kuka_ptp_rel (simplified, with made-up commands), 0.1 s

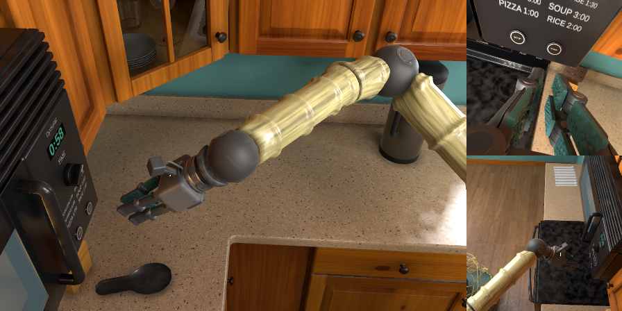R joints 126 44 70 98 71 61 61, 917 -210 25, 80 1 -60, 0 -100 0, 14. Torso joints 761. Camera 696 350 665, 5 -75 -66, -100 -6 0

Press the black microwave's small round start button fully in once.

PTP_REL {A1 1.06, A2 0.98, A3 0.06, A4 1.99, A5 0.15, A6 0.88, A7 0.69}
GRIP(54.2)
